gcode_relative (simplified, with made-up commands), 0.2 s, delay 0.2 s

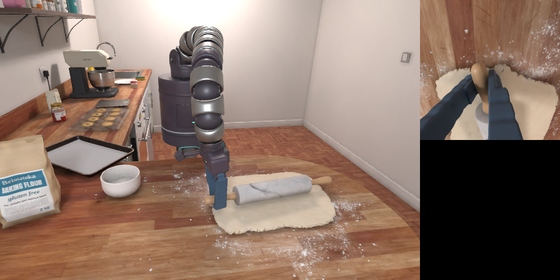R 709 43 31, -1 10 -100, -99 -16 0, 20. Camera 1379 -75 530, -91 13 -40, 14 99 1

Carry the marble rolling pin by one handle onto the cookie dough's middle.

G91 G1 X0.2 Y0.0 Z-1.5 A0.0 B0.0 C0.0 S0.2
